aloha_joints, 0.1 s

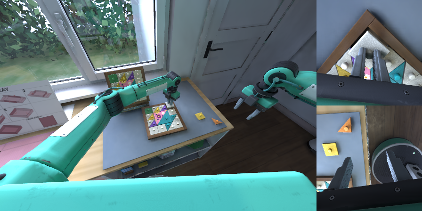R joints 97 84 -92 123 -87 94 106, 432 -431 993, -1 0 -100, -92 -40 1, 60. L joints 73 -5 -82 55 71 -88 14, 659 -113 825, 0 0 -100, -71 -71 0, 13. Torso joints 613. Base. Head -2 49. Camera 133 -6 1401, 66 -2 -75, -4 -100 0
[1.272, -0.084, -1.438, 0.965, 1.232, -1.527, 0.249, 0.12, 1.696, 1.469, -1.613, 2.151, -1.517, 1.636, 1.844, 0.55, 0.613, 0.000, 0.000, 0.000, -0.038, 0.849]

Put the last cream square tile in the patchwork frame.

[1.258, -0.083, -1.439, 0.956, 1.226, -1.511, 0.241, 0.08, 1.696, 1.469, -1.613, 2.151, -1.517, 1.636, 1.845, 0.55, 0.613, 0.000, 0.000, 0.000, -0.040, 0.849]
